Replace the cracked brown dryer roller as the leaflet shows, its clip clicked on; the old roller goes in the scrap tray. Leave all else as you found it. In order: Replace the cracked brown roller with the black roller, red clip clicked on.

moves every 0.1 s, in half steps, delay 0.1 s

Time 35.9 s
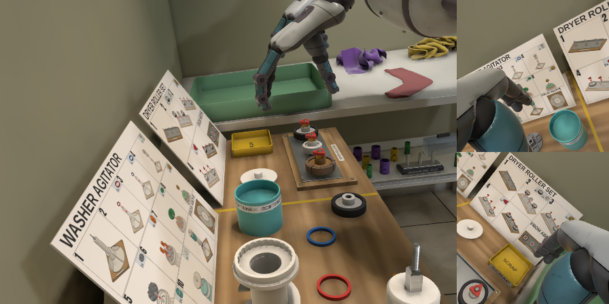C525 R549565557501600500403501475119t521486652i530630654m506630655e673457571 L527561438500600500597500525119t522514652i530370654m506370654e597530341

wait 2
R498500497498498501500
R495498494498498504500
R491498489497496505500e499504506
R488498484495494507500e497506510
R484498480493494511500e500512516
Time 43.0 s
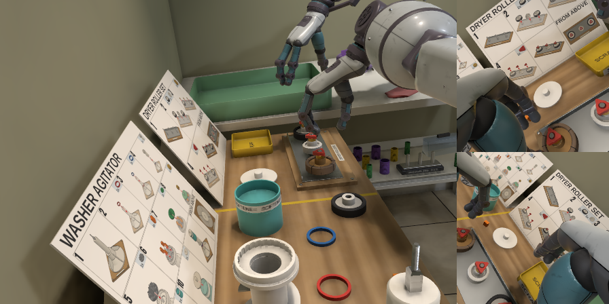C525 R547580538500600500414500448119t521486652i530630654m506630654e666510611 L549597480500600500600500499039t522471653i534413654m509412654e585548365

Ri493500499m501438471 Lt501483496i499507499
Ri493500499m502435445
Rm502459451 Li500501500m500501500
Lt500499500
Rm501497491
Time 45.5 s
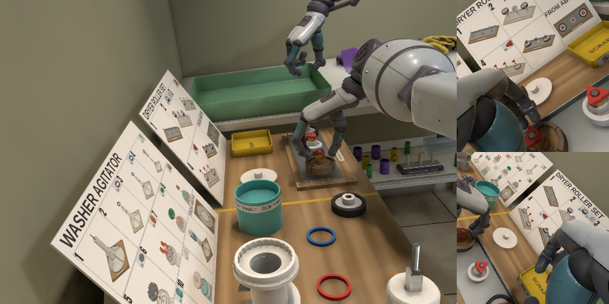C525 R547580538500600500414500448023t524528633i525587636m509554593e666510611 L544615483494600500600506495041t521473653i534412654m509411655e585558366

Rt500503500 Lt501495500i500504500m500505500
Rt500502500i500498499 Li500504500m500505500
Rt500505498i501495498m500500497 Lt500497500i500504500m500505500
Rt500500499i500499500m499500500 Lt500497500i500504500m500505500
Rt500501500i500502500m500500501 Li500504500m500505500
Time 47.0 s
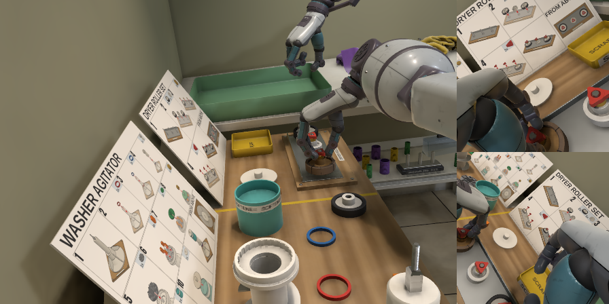C525 R547580538500600500414500448019t524531633i525586636m509554593e666510611 L544615482493600500600507495018t521465653i534424655m509429656e585557366

Lt501485497i499508498m500508496
Lt503472491i498514495m499514492
Lt504465486i497518493m498518490
Lm498518490
Lt505467487i497517494m499519491
Li497518493m500513493
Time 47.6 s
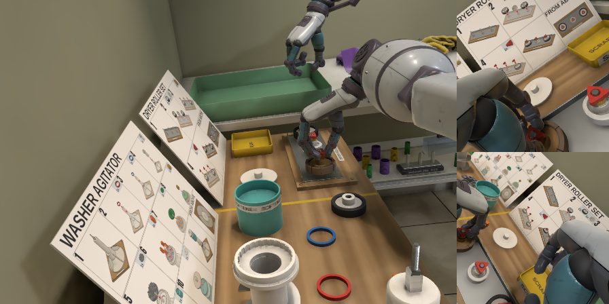C525 R547580538500600500414500448019t524531633i525586636m509554593e666510611 L544615482494600500600506495009t521459652i534427654m507434653e585558365

hold
Lt503467487
hold
L500496503
L500492503
L498488504
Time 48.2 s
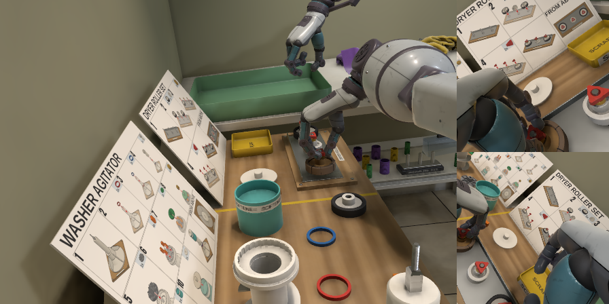C525 R547580538500600500414500448019t524531633i525586636m509554593e666510611 L544615482494600500600506495008t521459652i535427654m507434653e585558365

L498486504i495518493m501512494
L500484503
L500490503
L500492503i496520492m499510495
L498494501t500470488i497519492m499507497
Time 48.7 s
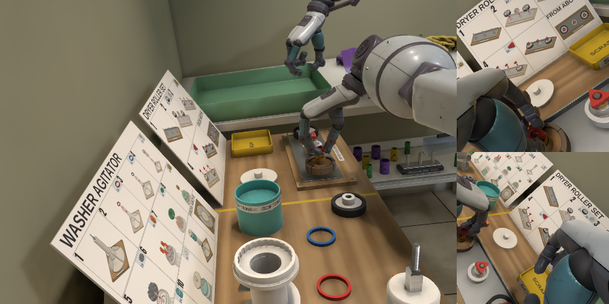C525 R547580538500600500414500448019t524531633i525586636m509554593e666510611 L544612483493600500600507495008t524460653i534426655m509436652e585556366

L500494500t498477492i497516494m500503499
hold
Lm500505498
hold
hold
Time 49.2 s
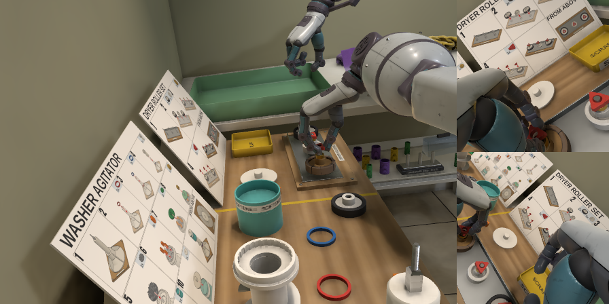C525 R547580538500600500414500448019t524531633i525586636m509554593e666510611 L544611483494600500600506495009t523459653i535426655m509434654e585556366

L500486500t499481494i497513496m500504499e500486497
L500462500t499484495i497511496m500502499e500472497
L500438490t498485495e503462488
L500422474t498488496i497511496m500501499e507456474
R500504484 L500424449t498489497i498510497e516458452
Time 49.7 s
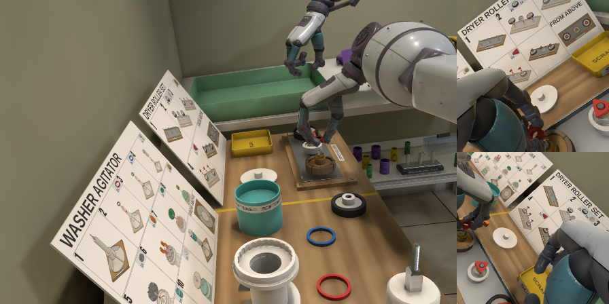C525 R547580539500600500414500448019t524531633i525586636m509554593e666510611 L544604482493600500600507495010t523459652i534425655m508433654e585551365

R499514460 L500442426t498490497e524468430
R499526434502498499500 L498464410500500500500i498511496
R499534414 L497480403t498488497i497512496
R498538410 L499488404t499486496i497513495m501503499e540498412
R499538414 L499490412t498491498i497510497m501501500e543496415
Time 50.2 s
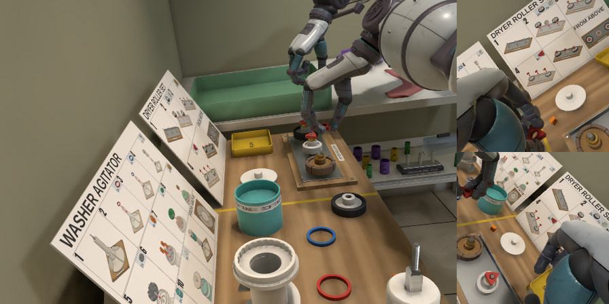C525 R547585526501600500415500448019t524531633i525586636m509554593e657512611 L544590462493600501600507495010t522460653i535425655m508433654e592545346

R500536426 L499490422i498509497e540498431
R501530443 L500492439t498490497e532500447
R499524457e458566505 L501496456e525500460
R500518464e467548503 L499496463
R500518467e472500494 L499496463
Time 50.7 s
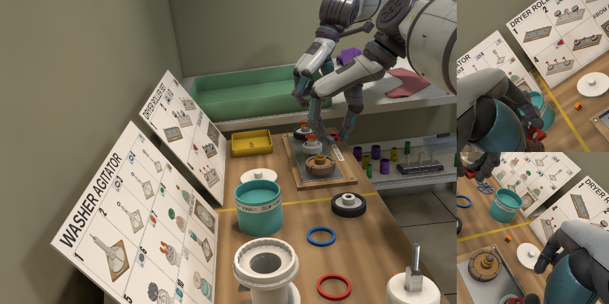C525 R547594506500600500415500448019t524531633i525586636m509555593e638530611 L545588442493600501600507495011t521460653i535425655m509433654e603544327

R500520464e470456481 L501494459t499491497i497510496
R500526454e460420465 L500494449
R499532447e450398450 L500492439
R499534444e446404441 L498492433
R500532449498500501500e448440450 L498492420t499490497i497509497
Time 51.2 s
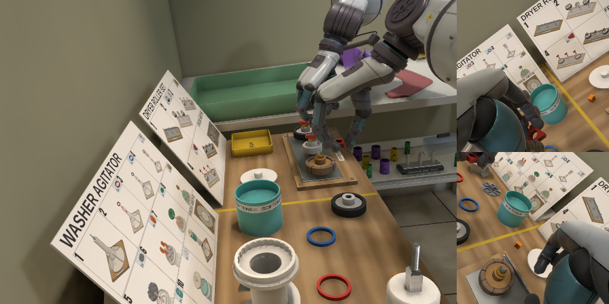C525 R547600497501600501415501448019t524531633i525586636m509555593e629513603 L545586430493600500600507495011t521461653i535426654m509433654e610544318

R501530456 L499490409
R500518474 L500486403
R501506492 L500488400t499488497e576502435
L502488402t499489497e577500439
L501488408t499487497i498510497e572500449
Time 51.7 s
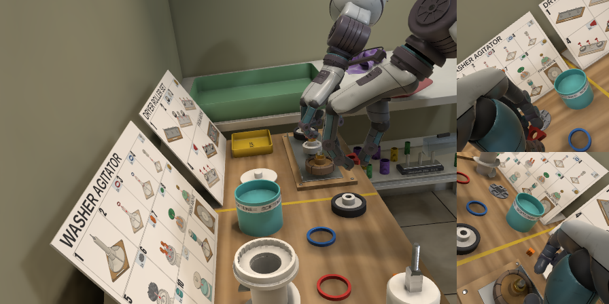C525 R548606487500600500415500448019t524531633i526586636m509555593e620505595 L545583402493600501600507495011t522460653i534425654m509433654e632545298

L501492423t499486496i498511497m500502500
L498494443t499485495i497512496m500502499
L499498470i497513496
Lt498489496i497512496
Lt498492498i498510497m500501500
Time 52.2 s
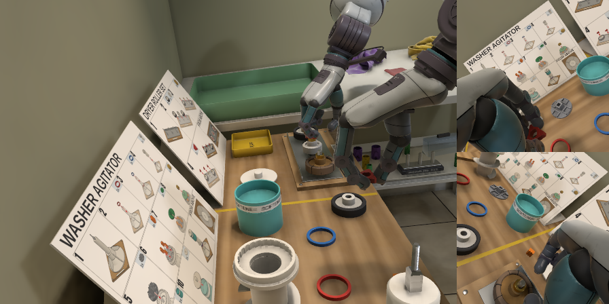C525 R548606487500600500415500448019t524531633i526586636m509555593e620505595 L545581387493600501600507495010t522459652i534425655m509433654e642546292

hold
R499502498 Li497510497
R490512490 Lt499490497m501501499
R481526482
R479546483
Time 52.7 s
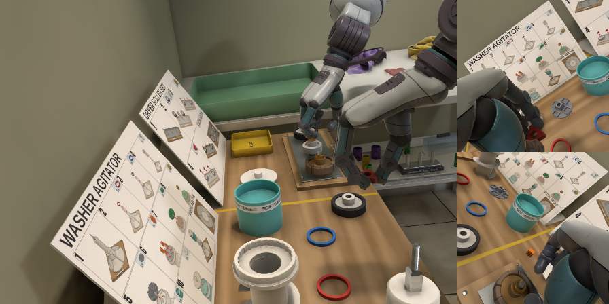C525 R547607486500600500415500448019t524531633i526586636m509555593e618505594 L546581387493600500600507495011t521460653i534425655m508433655e642546292

R483558485
R491554492
R497544500
R501532502
R500526500
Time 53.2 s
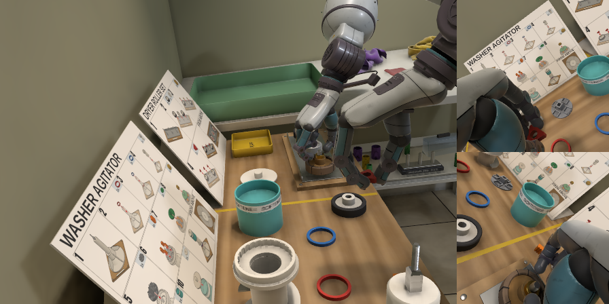C525 R543621483501600500415501448019t524531633i525586636m509555593e607511589 L545581387493600500600507495011t521460653i534425655m509433654e642546292

R500516500
hold
hold
Rt500501500i500499500
Rt500505500i500495500
hold
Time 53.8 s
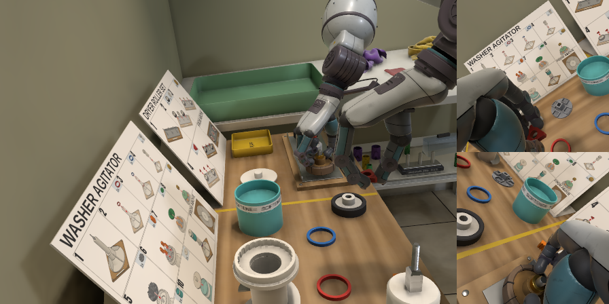C525 R543623483500600500415500448019t524531633i526586635m509555593e607513590 L546581387493600501600507495011t521460653i534425655m509433654e642546292

Rt500502500i500495500
Rt500498500i501495500
Ri501495500
Ri501495500
Ri499500500
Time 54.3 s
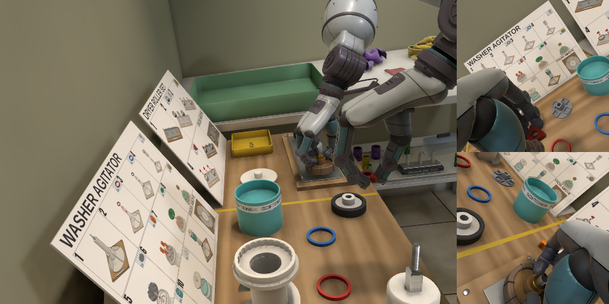C525 R543624483500600500415500448014t524532633i527577635m509555593e607513590 L545581387493600501600507495011t521460653i534425655m509433654e642546292

Rt500504499i500498499m500500499
Rt501508498i501495498m500499496
R500498500t501510497i502492496
R500480500m500500496
R499460498t501509497i502490496m500500496
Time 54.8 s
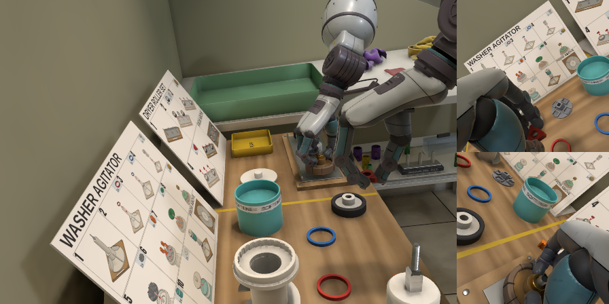C525 R543623484500600500415500448010t524535633i527576635m509554590e607512590 L545581387493600501600507495011t521460653i534425655m509433654e642546292

R500448497i501490496m500500496
R500444500m500500496
R498442501m500500496
R497440502
R488450520m500500496
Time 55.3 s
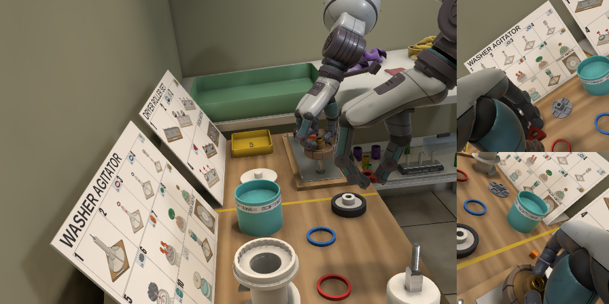C525 R543611483500600500415500448009t524535633i526576635m509554584e612505590 L545581387493600501600507495011t521460653i534425655m509433654e642546292

R474466538
R460484559500502500500
R450494575500504500500m500501498 L498500501
R446500583500508500500
R444500585502510499500
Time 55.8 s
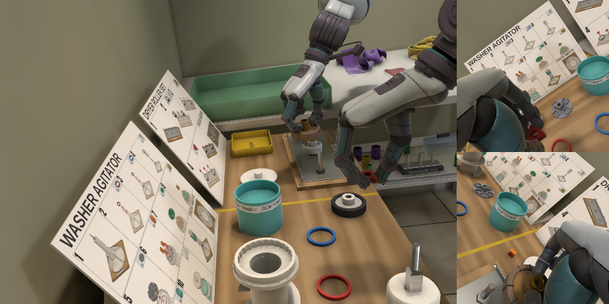C525 R535603496500600500414500449010t524535633i526576635m509554580e621504595 L545581387493600501600507495011t521460653i534425655m509433654e642546292

R444498585502512499500e516512513
R443498583501514502500e511514511
R444500585501516502500e509516511
R444500585501516502500e503516508
R446506583501514502500e501516507
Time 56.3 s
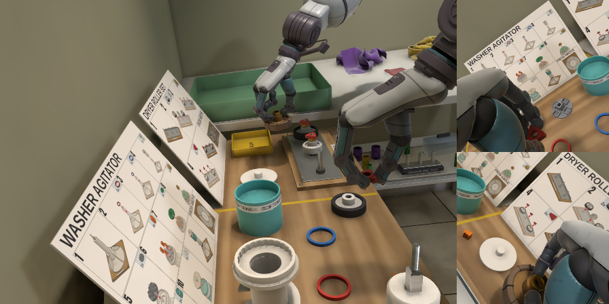C525 R519603518500600499408500460010t524535633i526576635m509555579e625509600 L545581387493600501600507495011t521460653i534425655m509433654e642546292

R446516581503514500500
R450532575503514500500
R457546565500510500500
R467546549500508500500
R477538536501506502500
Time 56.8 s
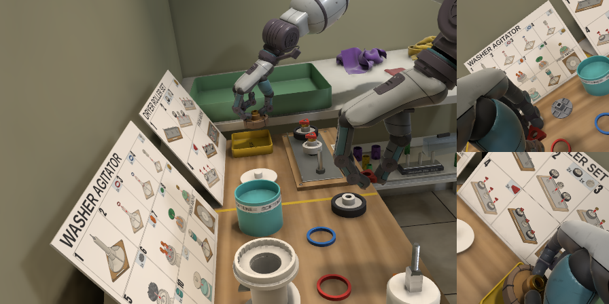C525 R504611541501600499404501472010t524535633i526576635m509555579e622516601 L545581387493600501600507495011t521460653i534425655m509433654e642546292

R488518517
R497504505
hold
hold
R499522498
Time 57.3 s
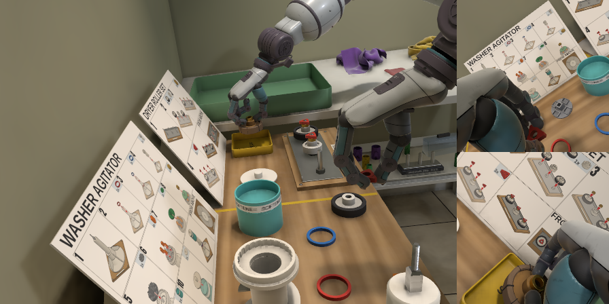C525 R502614544500600500404500474010t524535633i526576635m509555579e621517601 L545581387493600501600507495011t521460653i534425655m509433654e642546292

R499544498
R500554500
R500550500
R500540500
R500528500
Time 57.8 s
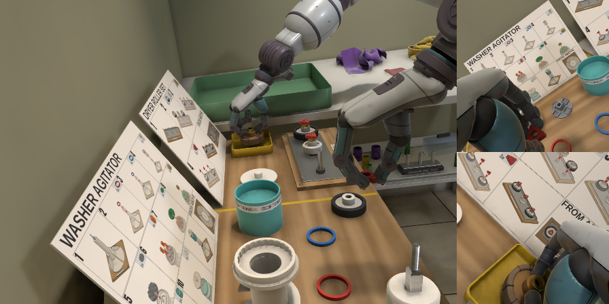C525 R502626544500600500404500474010t524535633i526576635m509555579e617519599 L545581387493600500600507495011t521460653i534425655m509433654e642546292

R500514500
hold
hold
R500502500t500507497i501493497
Rt500502499i500497499
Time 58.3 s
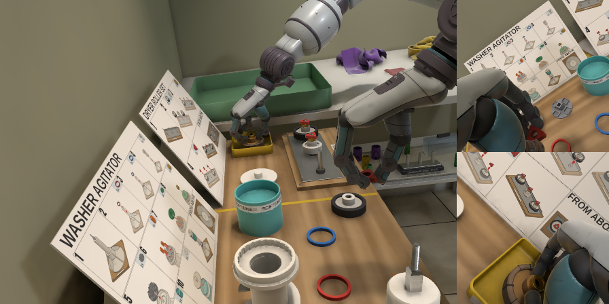C525 R502629544500600500404500474010t525535634i526576635m509555579e616520599 L545581387493600501600507495011t521460653i534425655m509433654e642546292

R500502500t500499500i500501500
hold
Rt500499500i500501500
R500496500t500499500
R500474500t500496500i499503500
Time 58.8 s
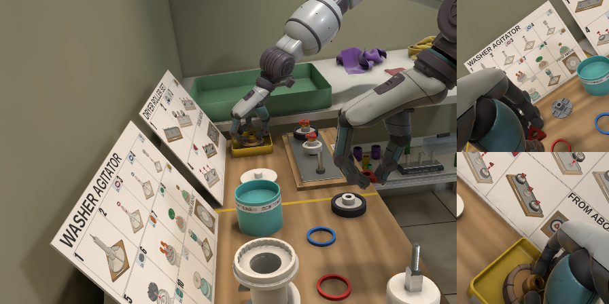C525 R502629544500600500404500474013t524533634i526578635m509555579e616520599 L545581387493600501600507495011t521460653i534425655m509433654e642546292

R502446499t500493501i499508500m500499504e518482504
R505426491t500495500m500500507e524476504
R512422480t500500499m500500507e525472503
R522442457t500503499i500501500m500500508
R535468434m500500507
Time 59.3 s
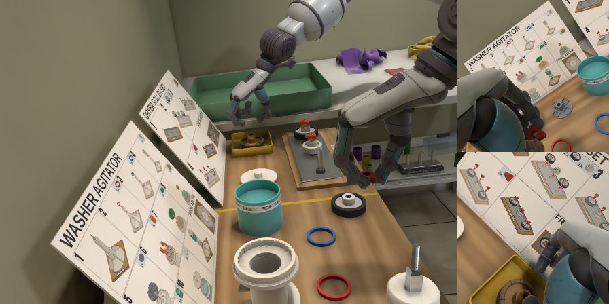C525 R505612539499600500404499474020t524529633i525586635m509555587e622514600 L545581387493600501600507495011t521460653i534425655m509433654e642546292

R544488417502496499500
R548496409500492500500m500500503
R551500406499488498500 Lt500490497i498509497
R551500406499486498500
R550500405500486500500
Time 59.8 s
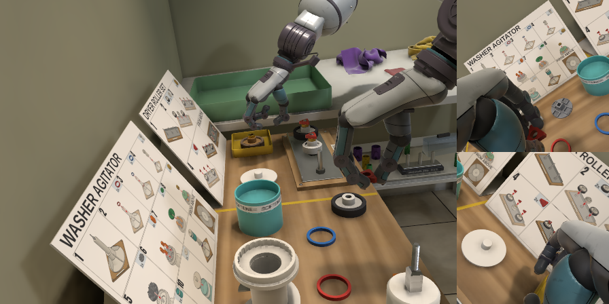C525 R516610517500600500406500467019t524531633i525585635m509554592e620509597 L545581387493600500600507495011t522460653i534425655m509433654e642546292

R550502405500486500500
R550502405499486498500 Li497510496
R551502406499484498500
R551500406497484500500
R551500406497484500500
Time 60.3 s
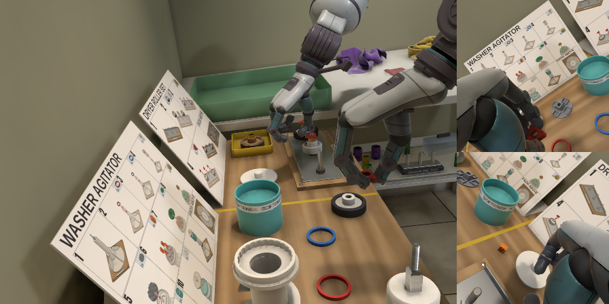C525 R531610492500600501411500455019t524531633i525585635m509554593e613504590 L545581387493600500600507495011t522460653i534425655m509433654e642546292

R548500406499484498500
R548502406499484498500
R550502405497486500500
R551504406497486500500
R549512410500488500500
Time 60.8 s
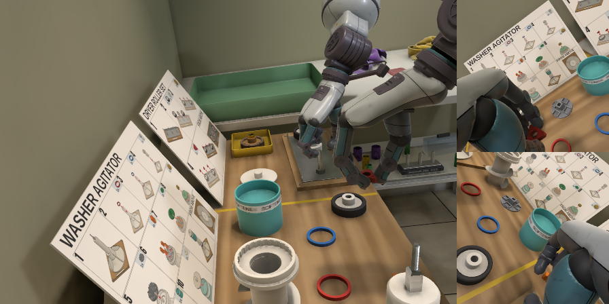C525 R545610466500600500418500443019t524531633i525585635m509554593e601499578 L545581387493600500600507495011t522460653i534425655m509433654e642546292

R546520416500490500500
R535524432497492500500
R524520453
R514512476497498500500
hold
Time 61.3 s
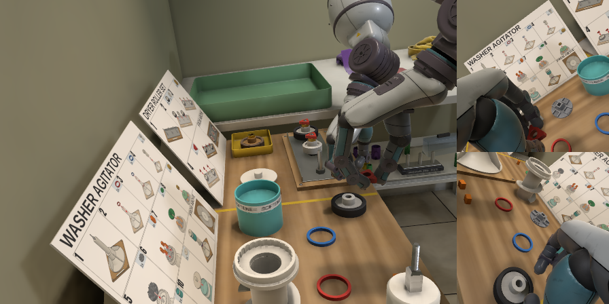C525 R555615448500600500422500437019t524531633i525585635m509554593e587500562 L545581387493600500600507495011t522460653i534425655m509433654e642546292

hold
hold
R486518488i500501500
R476538476
R478552479
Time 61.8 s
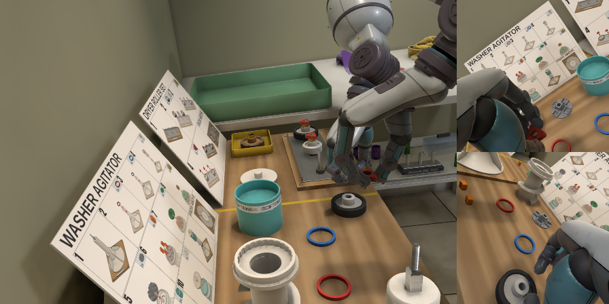C525 R553618446500600500423500437019t524531633i525586635m509554593e586501561 L546581387493600500600507495011t522460653i534425655m509433654e642546292

R489554489
R496546498
R500534500
R502518499
hold
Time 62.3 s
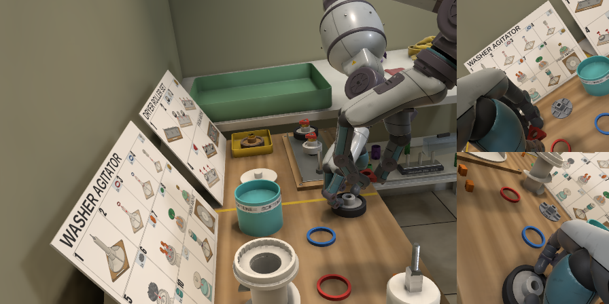C525 R551630444500600500422500437019t524531633i525586635m509554593e578510557 L545581387493600500600507495011t522460653i534425655m509433654e642546292

hold
hold
Rt500502500i500498500 Lt498489497i498509497
Rt500505500i501495500
hold
Rt500499500i501495500
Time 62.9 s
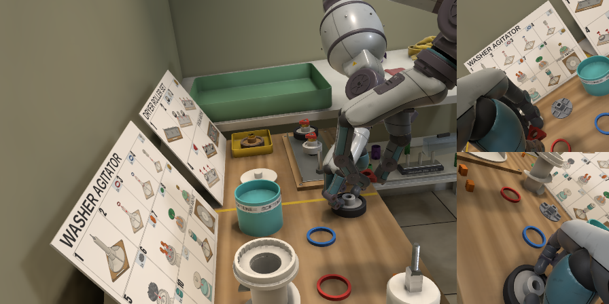C525 R551630444500600499422500437017t524532633i526584635m509554593e578511557 L545581387493600501600507495011t522460653i534425655m509433654e642546292

Ri500495500
hold
Ri500495500
Ri501495500
Ri500498500
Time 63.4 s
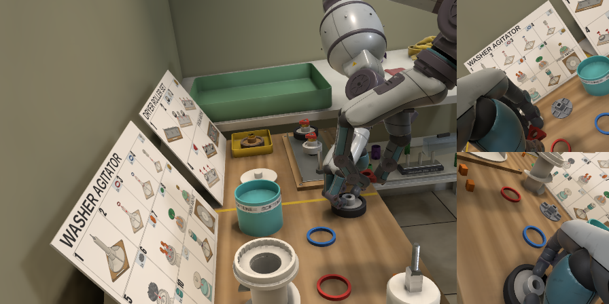C525 R551630444500600500422500437014t524531633i526576635m509554593e578511557 L545581387493600501600507495011t522460653i535425655m509433654e642546292

Rt500504499i500498499m500500499
Rt501508497i501496497m500500496
Rt501511497i502492496
R500498500m500500496
R500486500t500509497i502489496m500500496
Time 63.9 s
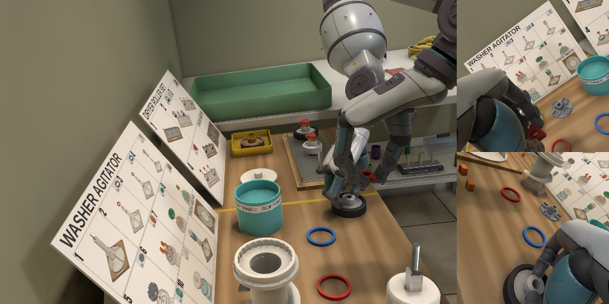C525 R551630444500600500423500437010t525535633i527576635m509554589e578511557 L545581387493600501600507495011t522460653i535425655m509433654e642546292

R500472500m500500496
R500450500i501489495m500500496
R501430502m500500496e529470521
R501416507500504500500e538468529
R498412520500506500500m500500496e548458531
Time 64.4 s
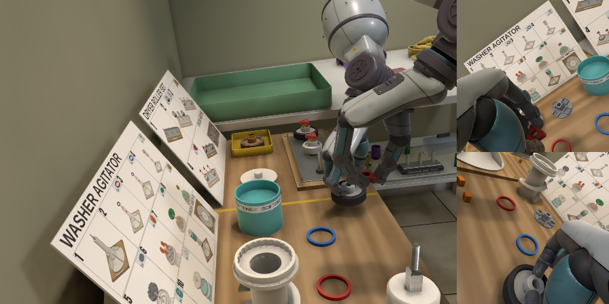C525 R551617444500600499422499437010t525535633i526576636m509554583e584503561 L545581387493600501600507495011t522460653i535425655m509433654e642546292

R494426541500506500500
R488446563498508501500
R486472582500510503500m500501498
R482490593501510502500
R481498596500510500500
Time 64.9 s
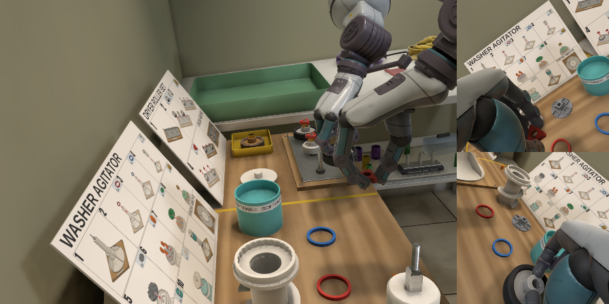C525 R548603459498600499418497443010t525535633i526576636m509555579e601502579 L545581387493600501600507495011t522460653i535425655m509433654e642546292

R483500595498508501500
R486502585501506502500
R487506571
R490518546
R495528522
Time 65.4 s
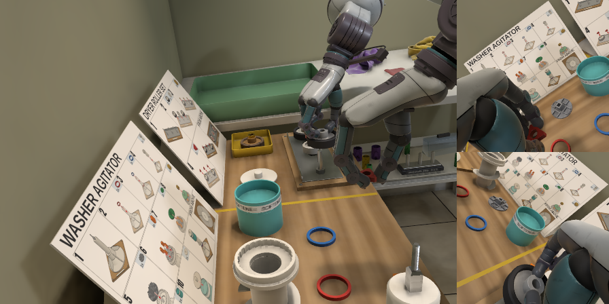C525 R544603480497600498415496448010t525535633i526576636m509556578e614512595 L545581387493600501600507495011t522460653i535425655m509433654e642546292

R498520507500502500500
hold
hold
hold
R500510500
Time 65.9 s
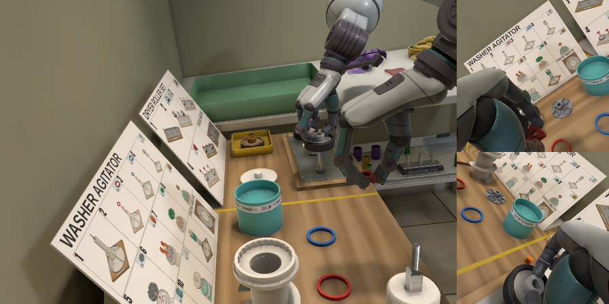C525 R544607483497600498414496448010t525535633i526576636m509556578e615515597 L545581387493600501600507495011t522460653i535425655m509433654e642546292

R500518500
R500518500
R500512500
R500510500
R500508500
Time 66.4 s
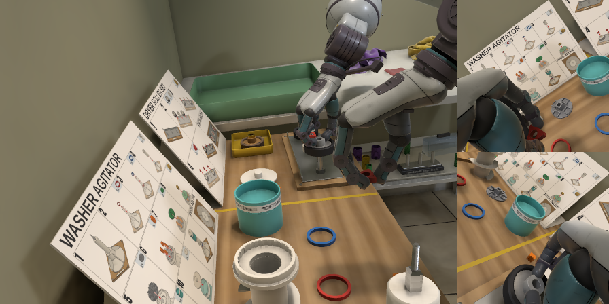C525 R544611483497600498414496448010t525535633i526576636m509556578e614517596 L545581387493600501600507495011t522460653i535425655m509433654e642546292

R500506500
hold
hold
hold
R500516500t499507497i502489494
